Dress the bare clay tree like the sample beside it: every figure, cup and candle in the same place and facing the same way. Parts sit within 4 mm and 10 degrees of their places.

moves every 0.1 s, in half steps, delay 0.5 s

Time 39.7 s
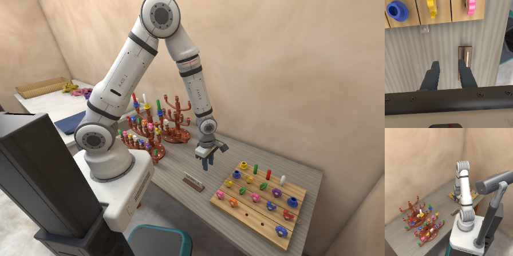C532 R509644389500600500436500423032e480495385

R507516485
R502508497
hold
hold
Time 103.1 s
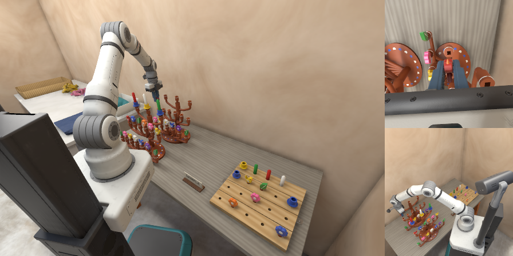C532 R430613526500600500562500578014e423506445

R500528500
R500526500
R500526500
R500526500
R500526500
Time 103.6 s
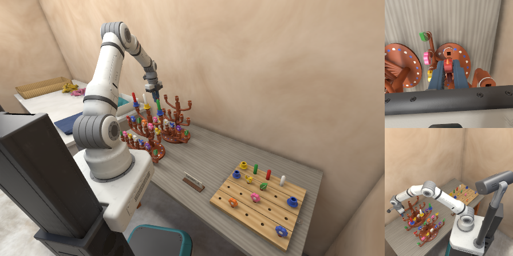C532 R430615525500600500562500578014e423507446

R501522498
R501514498
hold
hold
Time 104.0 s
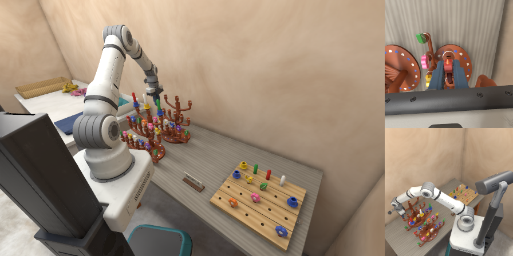C532 R430621526500600500562500578014e424509448

hold
R500500500500498500515
hold
hold
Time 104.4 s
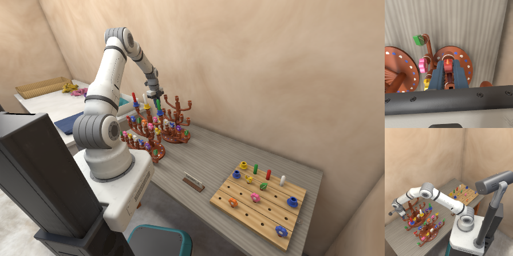C532 R430625526500600500562500578014e424511450

hold
R499482497
R499454497
R506442490
R517454477
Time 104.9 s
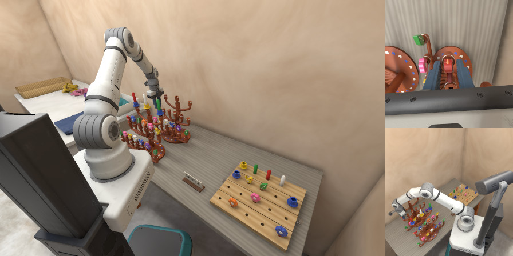C532 R430625526500600500561500579029e424512450

R534476458
R551494435
R562504418
R565510413
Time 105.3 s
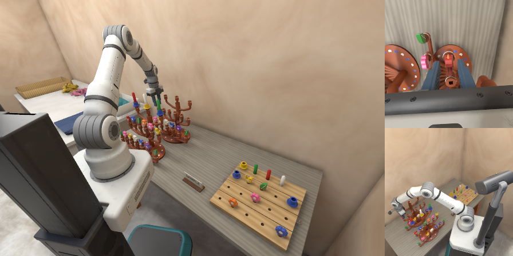C532 R430619525500600500561500579029e424509448

R567514414500502500503
R565516416
R567514414
R567512414
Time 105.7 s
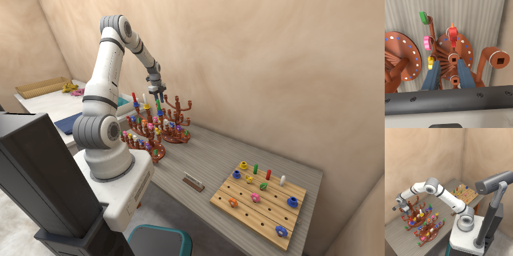C532 R439615514500600500561500579029e427501441

R567510414499500497500
R567510414
R564510415498500499500
R564510415
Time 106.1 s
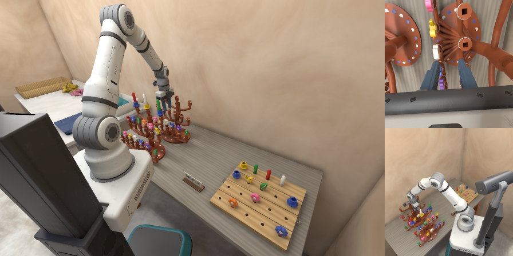C532 R454618496499600500562500578032e434494431

R565510413
R563510412
R561512411
R558516409
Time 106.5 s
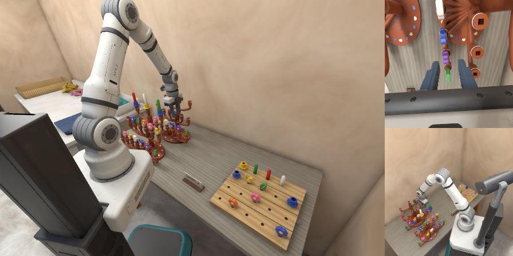C532 R468620477500600501562500578032e441490423

R557518411498502499500
R557520411
R557520411
R558518409
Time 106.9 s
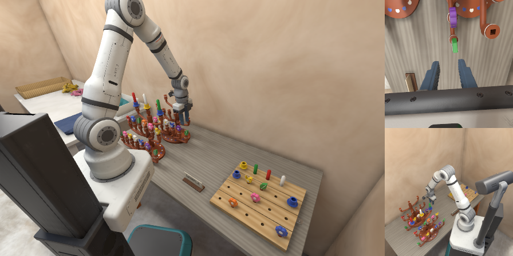C532 R482623458500600501562500578032e449488414

R558518409
R557518411
R559518412
R560516410
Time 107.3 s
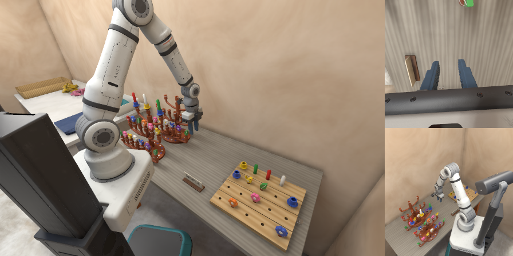C532 R495627438500600500563500578032e457488407

R560516410
R560516410
R561516411498502499500
R559516412
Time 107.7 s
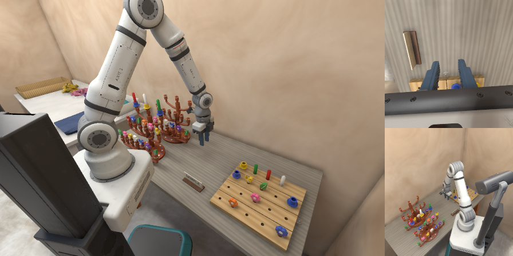C532 R508631418499600501563500578032e467489398

R557518411
R558518409
R560518410
R557518411
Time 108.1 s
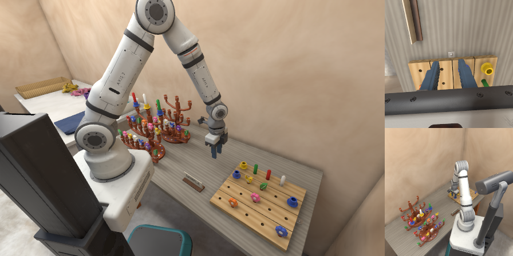C532 R521634399499600501563500578032e476493387

R555516410
R558514409
R558514409
R557512411
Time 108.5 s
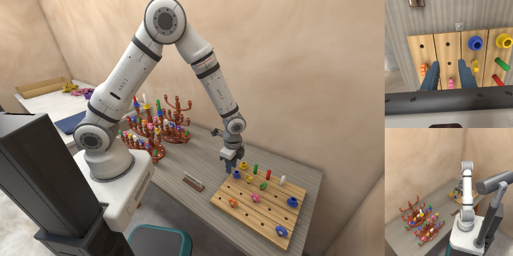C532 R534638379499600501563500577032e485498376

R557512411498502499500
R560512410
R558516413
R552522422
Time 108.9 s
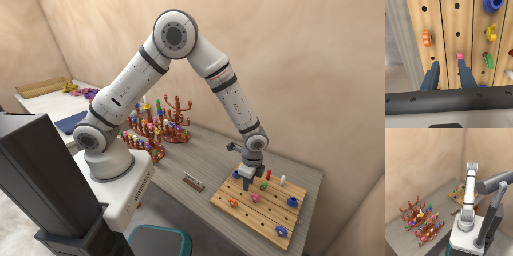C532 R546642359499600501563500577032e492505364

R538524441
R522524466
R509518487
hold
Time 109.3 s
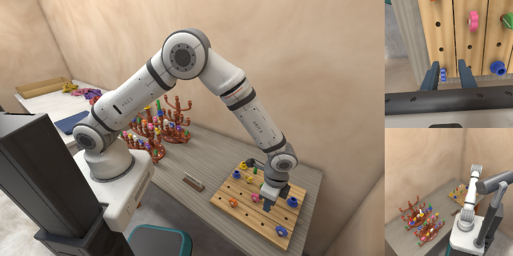C532 R559645339500600501564500577032e497515353

hold
hold
R502500501
R502502501
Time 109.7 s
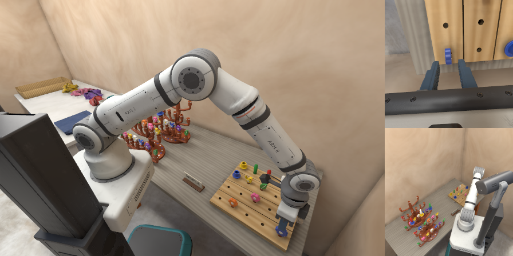C532 R566650329500600501564500577032e502525346

R500518500
R498534499500498500500
R500548500
R500552500
R500542500
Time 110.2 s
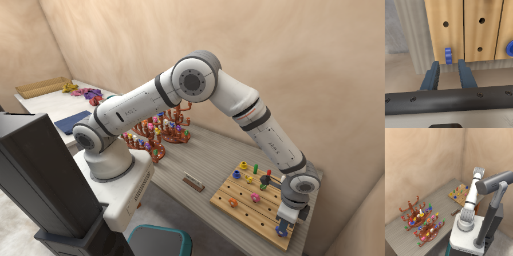C532 R566651328500600500564500577032e502526345

R500528500
R500514500
R500504500
hold
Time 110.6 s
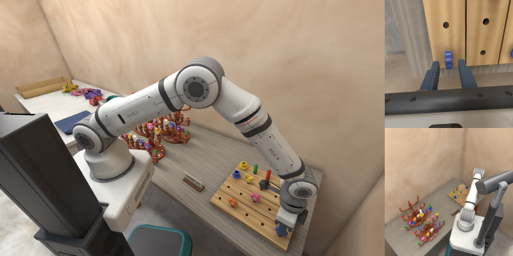C532 R566657328500600500563500577032e504530345

R500500500500500500468
hold
hold
hold
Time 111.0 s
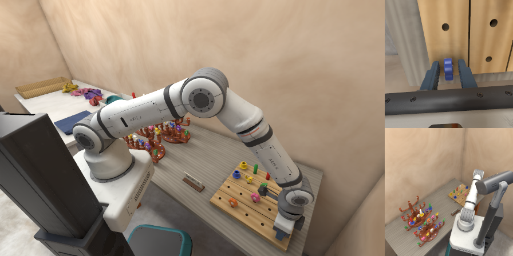C532 R566664328500600500563500577032e506535344

hold
hold
R499496502
R499476502
R498456503
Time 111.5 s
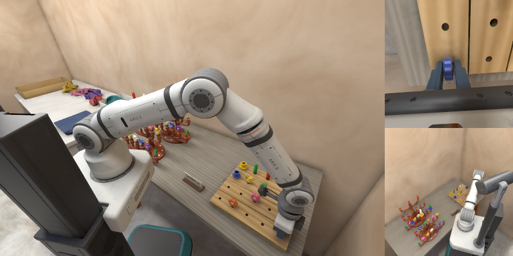C532 R566664328500600500563500577014e506535344

R488448519
R476450537
R463454562
R452460579
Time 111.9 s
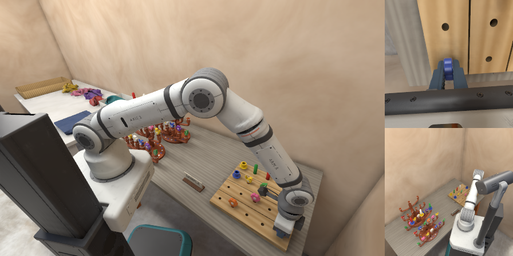C532 R566664328500600500563500577012e506535344

R447466587
R443472589
R443474589
R443474589
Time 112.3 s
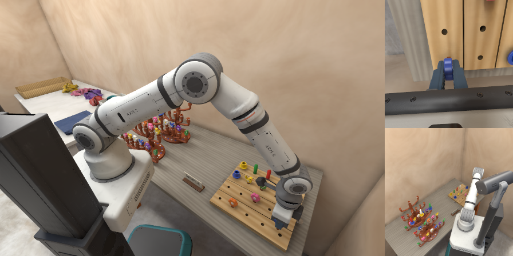C532 R564654332500600500563500577012e503525347

R441476588
R440476587
R441476586
R440476587
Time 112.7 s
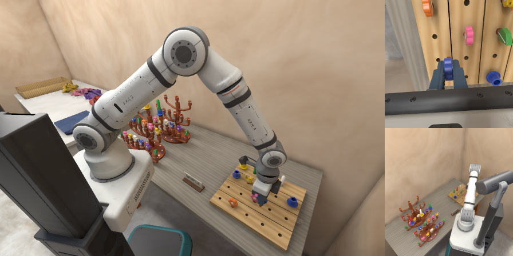C532 R552646351500600500563500577012e497512358

R440478587502498501500
R441480588
R441482588
R441482588
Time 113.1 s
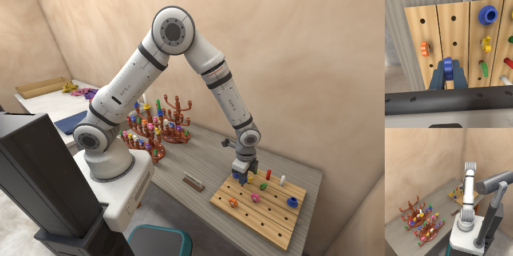C532 R540641370500600500563500577012e489503370

R442484591
R442484591
R443484589
R443482589
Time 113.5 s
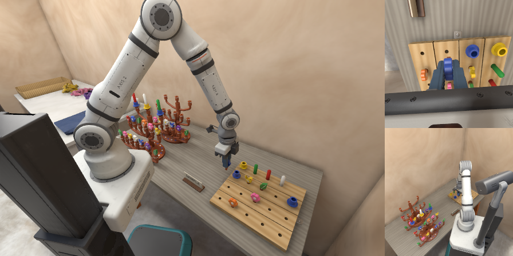C532 R526636389500600500563500578012e481495381

R445480590
R445480590
R445478590
R445476590502498501500
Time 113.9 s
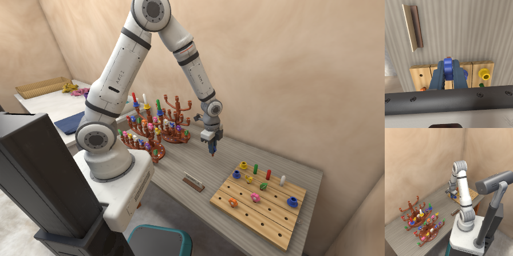C532 R513632409500600500563500578012e472491392

R445476590
R445476590
R445476590
R443476589
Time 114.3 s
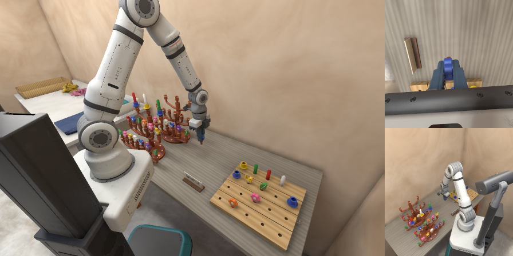C532 R501628428500600499563500578012e462488401

R443480589
R445482590
R445482590
R441482588
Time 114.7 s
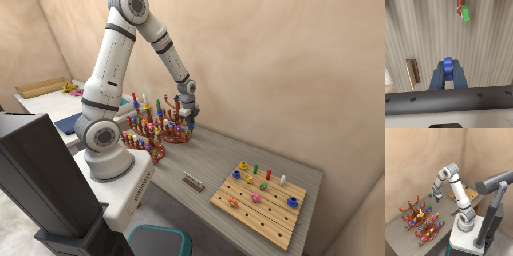C532 R488623448500600499562500578012e453487409

R440482587
R441480588
R440478587
R438476586502498501500
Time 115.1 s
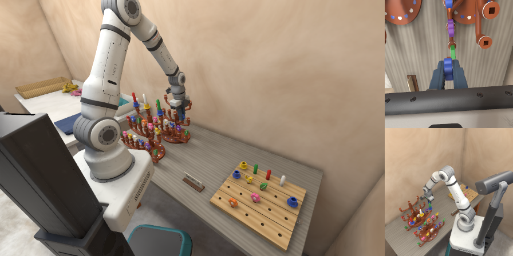C532 R476619468500600499562500578012e445487416

R439476584
R439478584
R442484579
R449492569
